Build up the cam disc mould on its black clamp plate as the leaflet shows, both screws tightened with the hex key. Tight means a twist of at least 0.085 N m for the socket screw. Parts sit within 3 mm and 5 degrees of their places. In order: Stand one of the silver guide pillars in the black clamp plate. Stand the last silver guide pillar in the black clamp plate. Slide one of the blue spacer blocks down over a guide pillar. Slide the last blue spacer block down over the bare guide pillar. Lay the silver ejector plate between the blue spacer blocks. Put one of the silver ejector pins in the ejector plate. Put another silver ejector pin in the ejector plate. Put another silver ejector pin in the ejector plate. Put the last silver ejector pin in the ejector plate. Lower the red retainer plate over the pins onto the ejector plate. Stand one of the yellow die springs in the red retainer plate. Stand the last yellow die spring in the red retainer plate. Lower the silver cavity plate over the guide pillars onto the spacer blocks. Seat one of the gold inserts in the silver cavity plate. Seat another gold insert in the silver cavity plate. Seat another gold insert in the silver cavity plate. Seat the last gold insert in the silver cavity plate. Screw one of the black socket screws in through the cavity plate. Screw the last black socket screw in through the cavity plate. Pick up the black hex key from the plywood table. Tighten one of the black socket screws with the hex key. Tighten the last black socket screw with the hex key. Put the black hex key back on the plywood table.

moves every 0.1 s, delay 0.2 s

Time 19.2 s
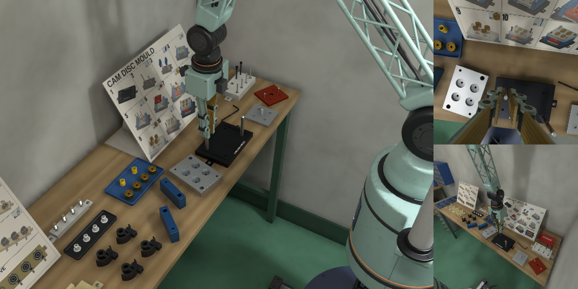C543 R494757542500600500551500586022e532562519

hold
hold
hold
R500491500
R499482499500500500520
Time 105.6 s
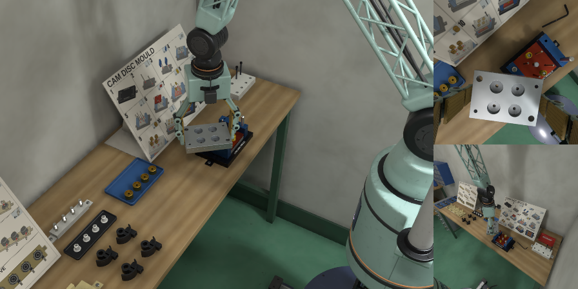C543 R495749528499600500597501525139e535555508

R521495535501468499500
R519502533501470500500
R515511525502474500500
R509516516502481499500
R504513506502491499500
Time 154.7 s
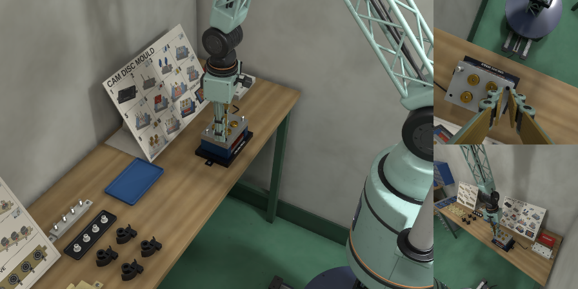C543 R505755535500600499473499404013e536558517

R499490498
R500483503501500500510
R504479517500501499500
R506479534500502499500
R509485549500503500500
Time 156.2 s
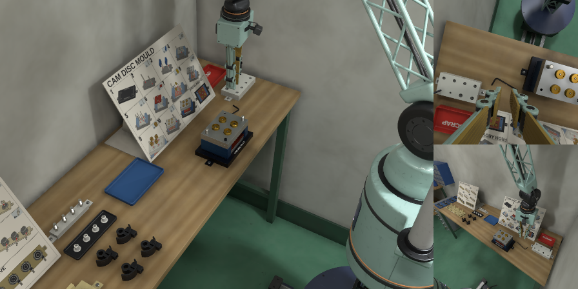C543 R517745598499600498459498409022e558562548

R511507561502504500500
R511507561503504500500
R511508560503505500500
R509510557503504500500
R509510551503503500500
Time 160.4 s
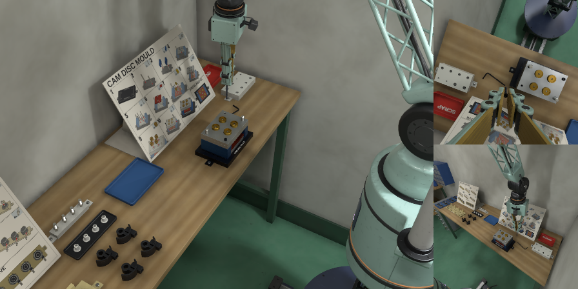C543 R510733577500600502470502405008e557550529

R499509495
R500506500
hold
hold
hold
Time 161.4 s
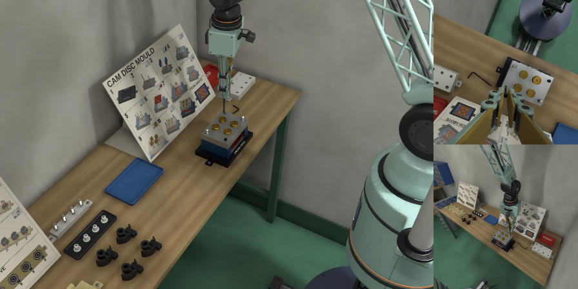C543 R509738567500600500473500404008e553552527

R500504500
R500502500
hold
hold
R500505500
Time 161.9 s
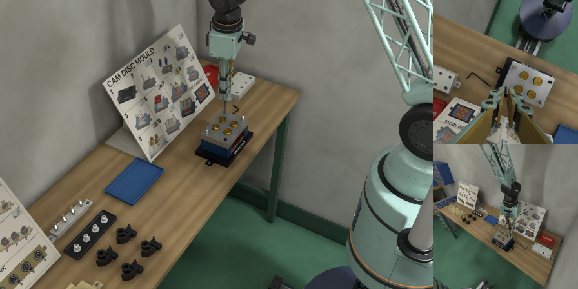C543 R509739567500600500473500404008e553552528

R500509500
R500512500
R501511500
R500508500
R500504500
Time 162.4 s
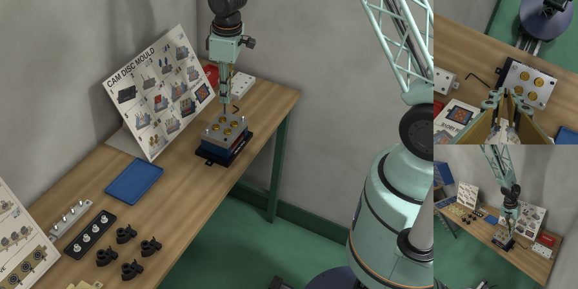C543 R509743567500600499473499404008e551554529

R500501500
R500501500
hold
hold
R500507500
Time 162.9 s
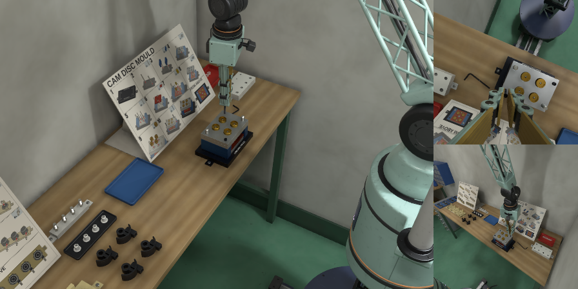C543 R509745567500600500473500404008e550556531

R500515500
R500522500
R500522500
R500515500
R500508500
R500502500
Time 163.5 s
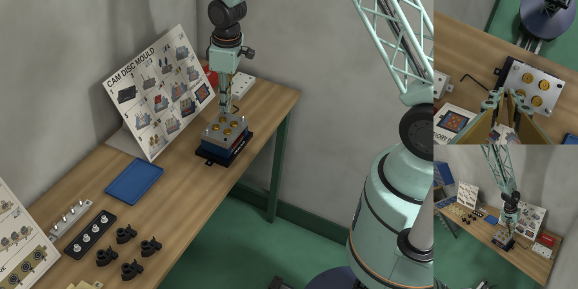C543 R509754567500600499473499404008e545562535

hold
hold
R493501505500500500510
R488501507501500500503
R488501503
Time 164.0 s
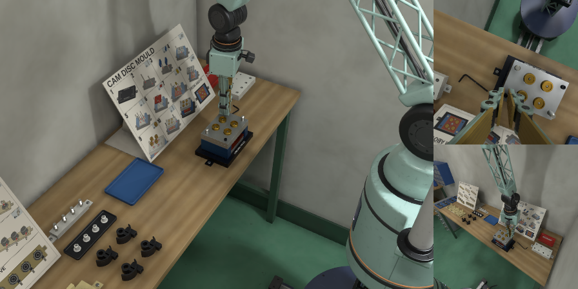C543 R509755567500600500473500404008e544562535

R500501493
R514499489
R522499491
R517499498
R504500506499500500500
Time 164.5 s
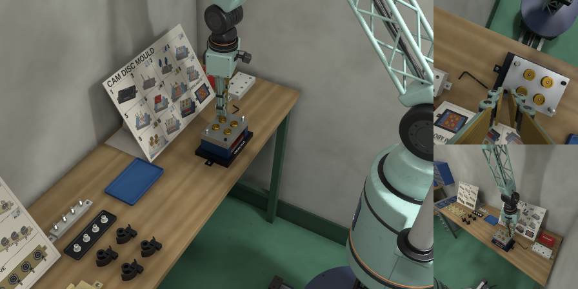C543 R509755566500600501473501404013e544562535

R487499510
R478500509
R483500502
R496499494
R513499490
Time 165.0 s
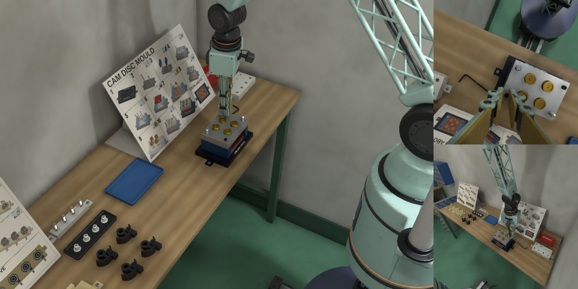C543 R506755568501600499473499404013e543563535

R522500491
R517500498
R503500506
R487500511
R478500509
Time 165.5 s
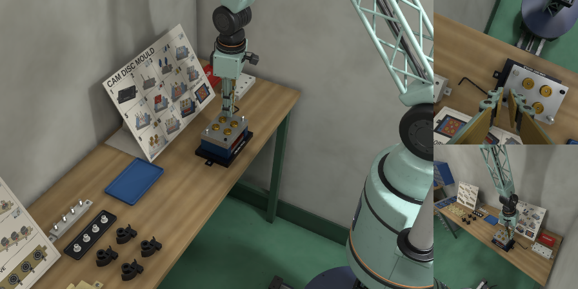C543 R512755566499600501473501404011e546561535

R484500502
R497500494
R513500490
R522500491
R517500498
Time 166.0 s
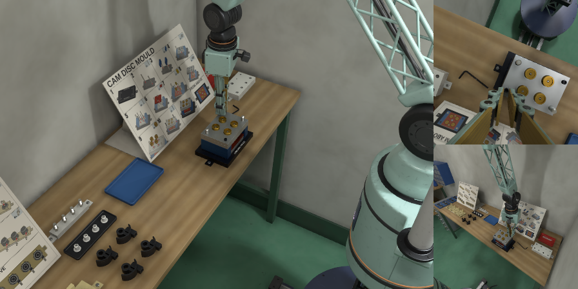C543 R507755567500600500473500404013e544562535

R503500506
R487500511
R478500509
R483500502
R497500494
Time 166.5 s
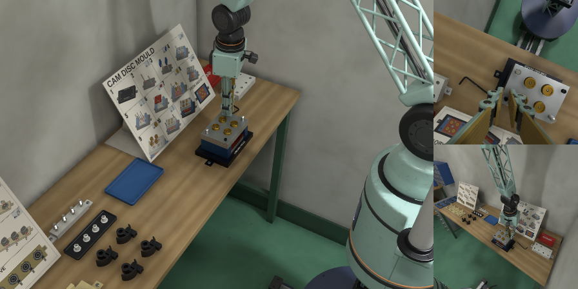C543 R509755568500600499473499404013e544563536

R514499490
R522500491
R517500498
R503500506
R487501510
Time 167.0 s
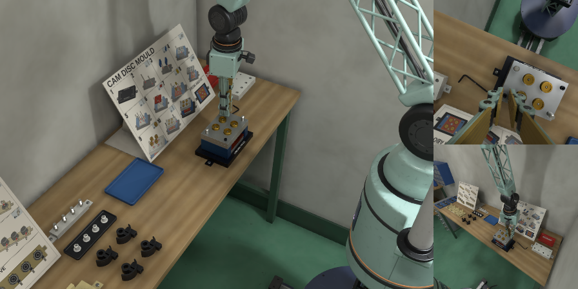C543 R511755566499600501473501404012e546561535

R478501509
R484500502
R497501494
R513500490
R522500491
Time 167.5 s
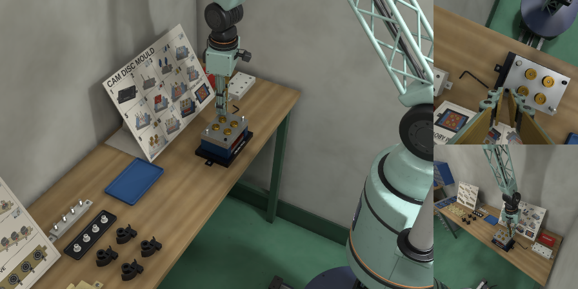C543 R506755568501600499473499404011e543563535

R517501498
R503501506
R487500511
R478500509
R484500502
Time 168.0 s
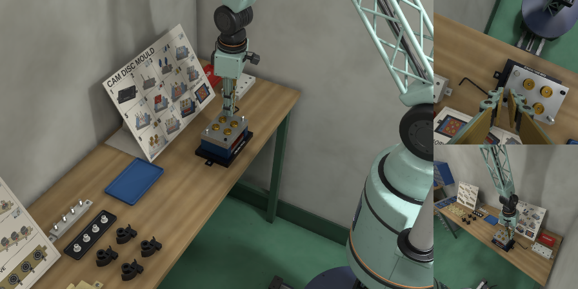C543 R511755567499600500473500404013e545562536

R496501494
R513500490
R522500491
R517500498
R503500506
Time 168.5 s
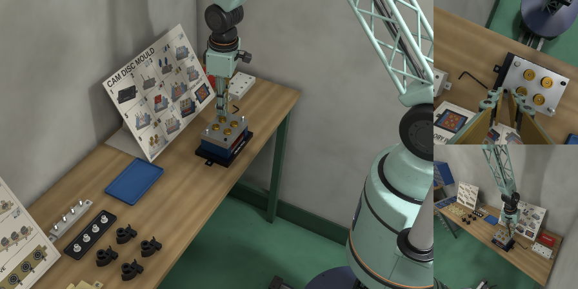C543 R509755567500600501473501404012e545561534

R487500511
R478500510
R482501508
R491500505
hold
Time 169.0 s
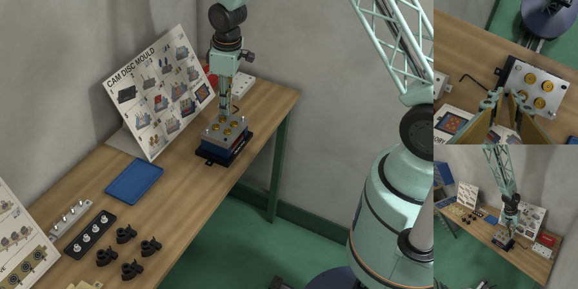C543 R508755568500600499473499404013e544563536

hold
R499499500501500501503
R499497498501499501500
R500489499501497500500
R501483502500493500500
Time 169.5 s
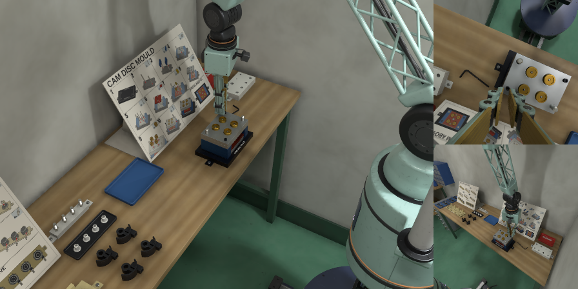C543 R505755569500600499472499404012e543563535

R507484515500482500500
R513493529500472500500
R517507536500467499500
R517518535500466499497
R514528532501465500500
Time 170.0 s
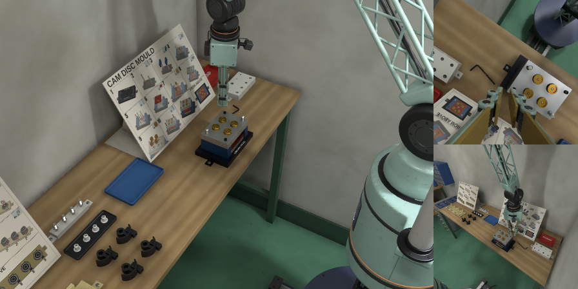C543 R508749574499600500497500400016e548560536

R513535528501464500500
R510538521501467500500
R506533512501475500500
R503523504502484500500
R500511501
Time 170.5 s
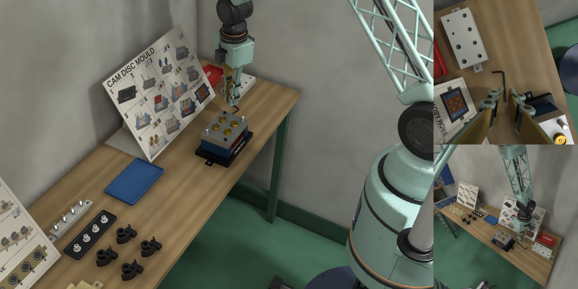C543 R516765590500600498561498421013e548575555

R500504500502498500500
hold
hold
R500504500
R500509500
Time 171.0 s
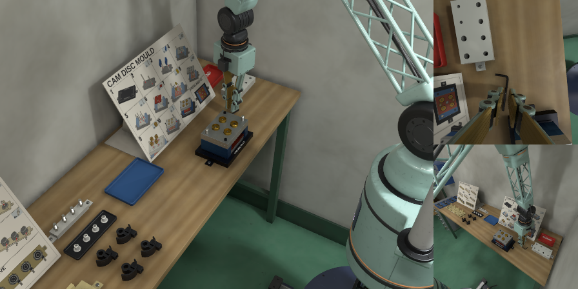C543 R516770591500600500569500428013e546577556

R500513501
R500514501500499500500
R500512500
R500509500
R500504500
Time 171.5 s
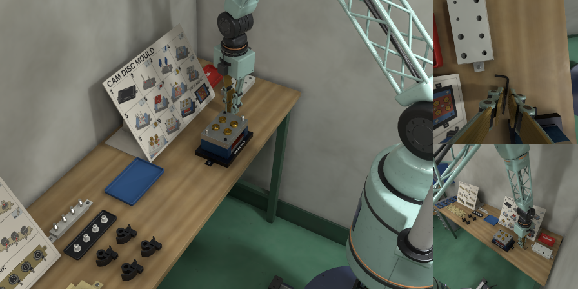C543 R516774591500600500569500428013e544580558

R500503500500500500496
hold
R500504500500500500496
R500504500500500500505
R501504500500500500490
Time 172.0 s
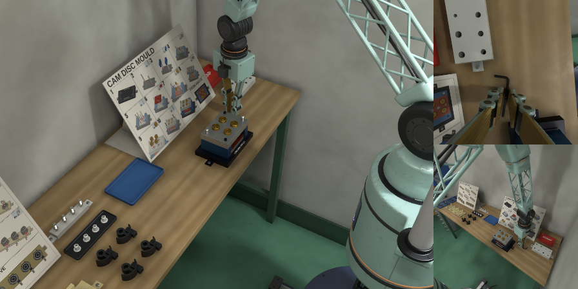C543 R516777591500600500570500428012e543582559

hold
R501503499
hold
hold
R501494499
R501482499500499500500
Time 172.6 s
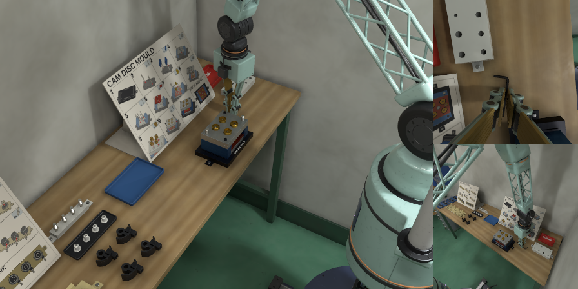C543 R516777591500600500570500428005e544582559

R500462495500496500500
R500448489500492500500
R500444477499490499500
R500450464499490499500
R500467451499490499500
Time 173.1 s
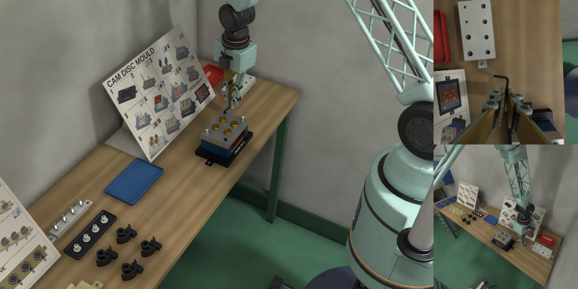C543 R516760588499600501575502434005e551566547

R501484444498491499500
R500506453498492499500
R500520468498493499500
R499522485
R500514495
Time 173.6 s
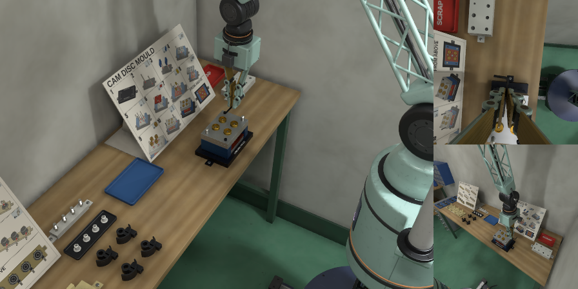C543 R516749566499600502584502446005e551556532

R500505500
hold
hold
hold
R500500500500500500510
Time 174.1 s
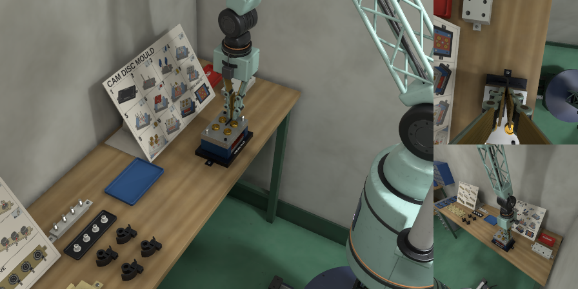C543 R516755562500600500586500449005e546560534

hold
hold
hold
R501499502
R503498505
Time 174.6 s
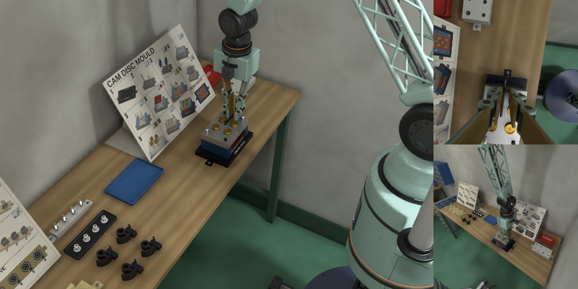C543 R516755562500600500586500449016e546560534

R506498510
R508499515
R508500516
R507500513
R504500508
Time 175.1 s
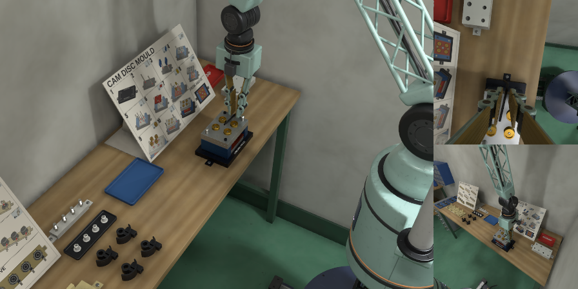C543 R519755567500600500586500449016e550560538

R502500504
hold
hold
hold
hold
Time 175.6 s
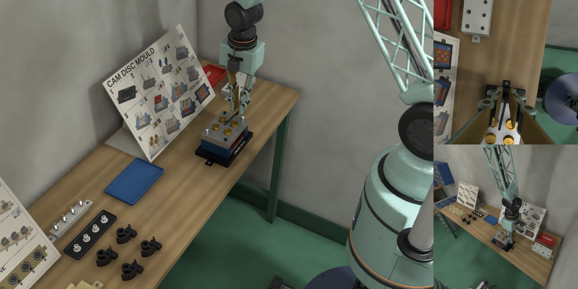C543 R520755570500600500586500449016e551560539

hold
hold
hold
hold
hold
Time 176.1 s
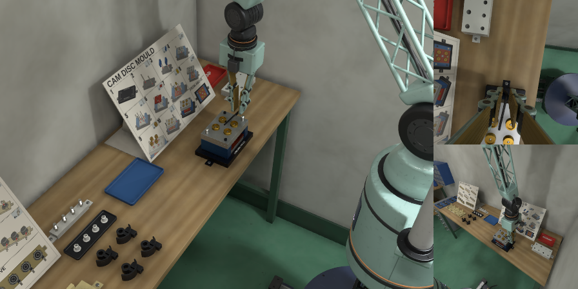C543 R520755570500600500586500449016e551560539

hold
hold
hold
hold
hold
